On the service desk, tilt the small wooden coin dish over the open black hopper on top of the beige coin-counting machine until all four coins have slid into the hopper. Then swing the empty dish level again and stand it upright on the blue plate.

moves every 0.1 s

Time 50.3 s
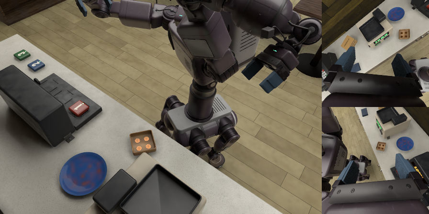C549 R439619477548557434419499441094e421659563 L568621380433563461482537591094e524581442

hold
L500500500500498499500
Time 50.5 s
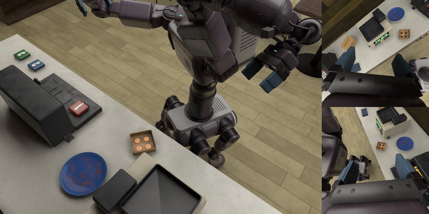C549 R439619477548557434419499441094e421659563 L568621380433563461482537591094e524581442

L500500500501496498500
L500500500503492495500
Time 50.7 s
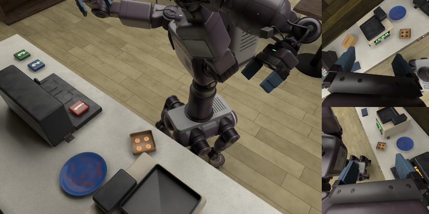C549 R439619477548557434419499441094e421659563 L568621380436565459479537591094e523582442

L500499500504486492500
L499498500505480489500
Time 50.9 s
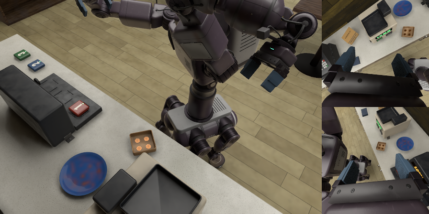C549 R439619477548557434419499441094e421659563 L568620380446570454471535589094e518585442

L498497500505475487500
L498496501504473486500
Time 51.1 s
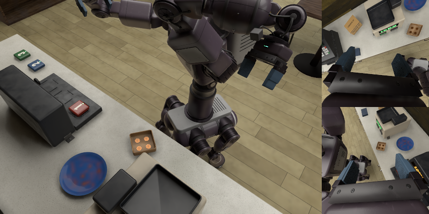C549 R439619477548557434419499441094e421659563 L568620380463577448458536583094e508591440

L497495501503471486500
L496493501502471486500
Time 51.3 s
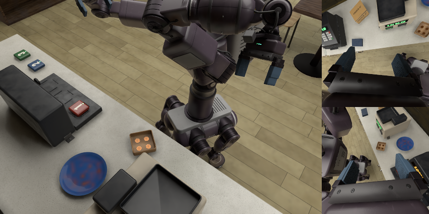C549 R439619477548557434419499441094e421659563 L567618380482581444445539574094e499600437

L494491502501471487500
L492490502500471488500
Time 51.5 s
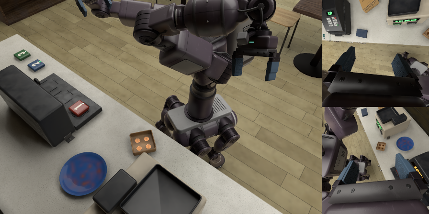C549 R439619477548557434419499441094e421659563 L566616381502582443434544561094e491610434

L491490502499470488500
L490489501498470488500
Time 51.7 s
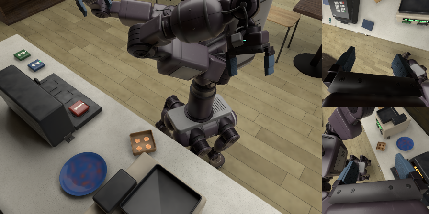C549 R439619477548557434419499441094e421659563 L564614381522580445427551545094e484620430

L488489501497470488500e482552471
L487489502496470489500
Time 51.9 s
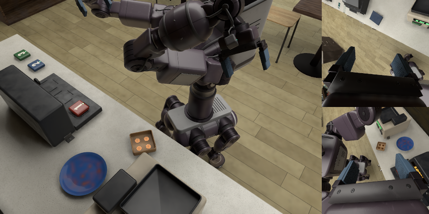C549 R439619477548557434419499441094e421659563 L561612382541576450424559527094e480631424

L487489503496470489500
L487488503495471489500
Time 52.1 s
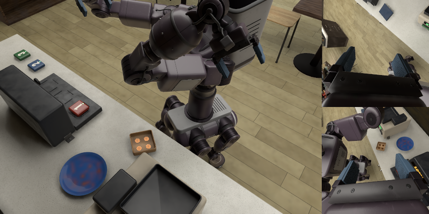C549 R439619477548557434419499441094e421659563 L558609382557571458425565509094e479641418

L486488504494471489500
L486489505493470489500
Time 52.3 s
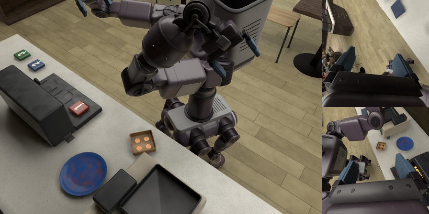C549 R439619477548557434419499441094e421659563 L555606383570564469431571490094e479649412

L486490506493470489500e510533465
L485490507492471489500e513530465
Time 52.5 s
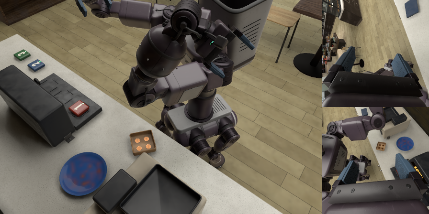C549 R439619477548557434419499441094e421659563 L552604384581556482441576472094e481656404

L485490508491472489500
L484491510490472489500
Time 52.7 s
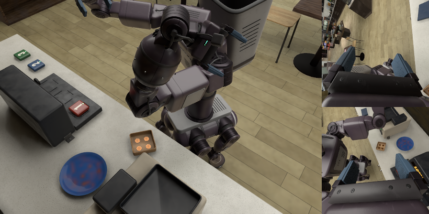C549 R439619477548557434419499441094e421659563 L549602386587548496455578456094e484662398

L484492511489472488500
L484493512488472488500
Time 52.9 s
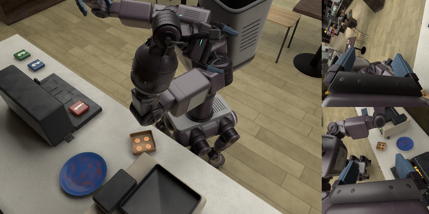C549 R439619477548557434419499441094e421659563 L546600389591540511473577442094e488666392

L483493513488472488500
L482494514488473488500
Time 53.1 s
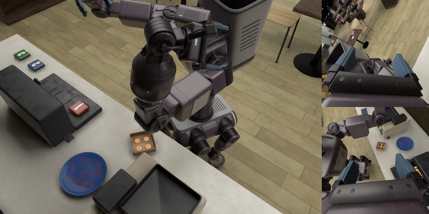C549 R439619477548557434419499441094e421659563 L542599391590534526493572431094e492669386

L481496515487474488500e526509473
L480498516486474488500
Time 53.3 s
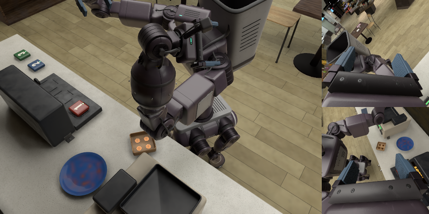C549 R439619477548557434419499441094e421659563 L537598395587529540513565425094e498671380

L480499517486474488500
L478500518485474488500
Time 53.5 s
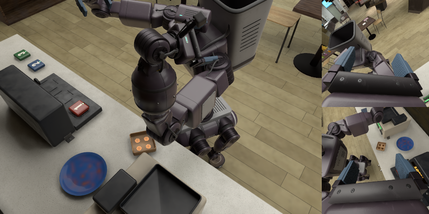C549 R439619477548557434419499441094e421659563 L533598398581526553533555423094e503672376

L477502518485474487500
L477505518485474487500
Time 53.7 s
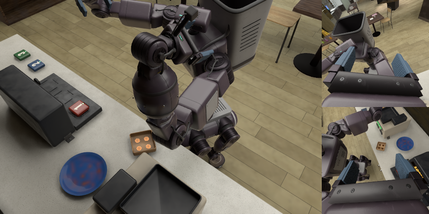C549 R439619477548557434419499441094e421659563 L528598402572525565552542426094e508672372

L478507518484475487500
L476509518484475488500
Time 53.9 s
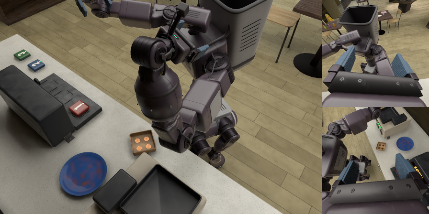C549 R439619477548557434419499441094e421659563 L523600405562526574569527433094e514672368

L475512518484475488500
L475515517484475488500
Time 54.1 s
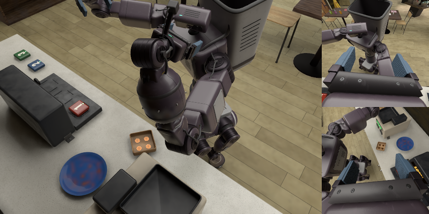C549 R439619477548557434419499441094e421659563 L517603409551530581582513444094e519671365

L475517517484475487500e530493485
L475520516484475488500
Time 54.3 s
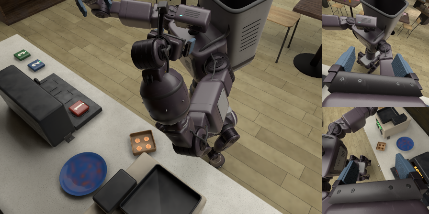C549 R439619477548557434419499441094e421659563 L512607413539535585591499459094e525670362

L475523515484474488500
L475526514484474488500
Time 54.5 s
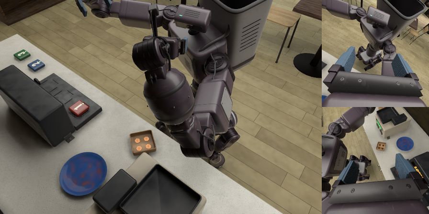C549 R439619477548557434419499441094e421659563 L507612415526542587597486478094e531668359

L475529513484474488500
L475532511484474489500
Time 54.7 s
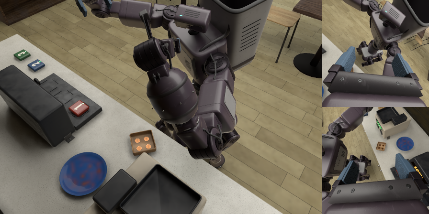C549 R439619477548557434419499441094e421659563 L501618418514550585597476498094e537667358

L476534509484474490500
L477537506485474490500
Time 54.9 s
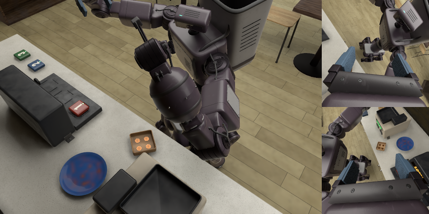C549 R439619477548557434419499441094e421659563 L496625420503559580593469520094e542665356

L478540504486473491494
L479543502486472492500
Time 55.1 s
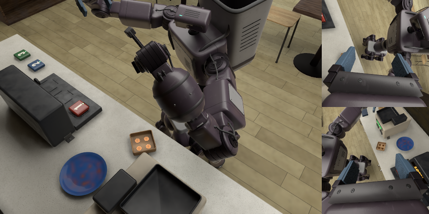C549 R439619477548557434419499441094e421659563 L491634420492567574585466541094e548663355

L480545500486472493482
L481548497487471494500
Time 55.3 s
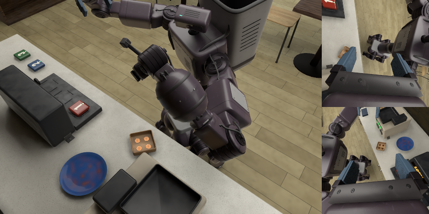C549 R439619477548557434419499441094e421659563 L487644420481575564572466561083e553662355

L483550494488470495473
L485552491489470497500
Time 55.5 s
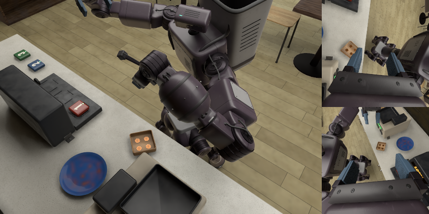C549 R439619477548557434419499441094e421659563 L483655418472581552555470578063e559661354

L487553489489470499486
L489553488491472500500
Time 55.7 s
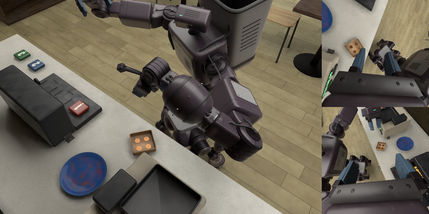C549 R439619477548557434419499441094e421659563 L481666415462585538537476590049e564659354

L492551486493474501487
L494548485494476503500
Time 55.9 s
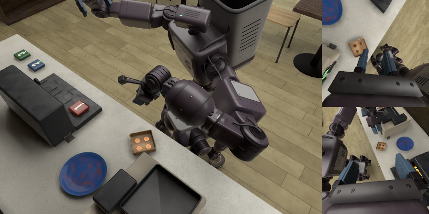C549 R439619477548557434419499441094e421659563 L479677412456586526519481596036e569659355

R500500500 L496545484495479504494
L498544484496482504500e515499502
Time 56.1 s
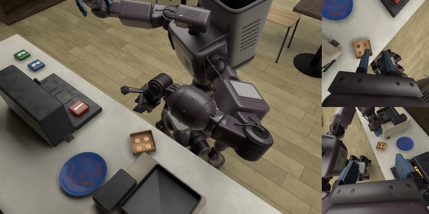C549 R439619477548557434419499441094e421659563 L478686409450585516506484599030e572659355

L499544482496484504500
L501545481496486504500
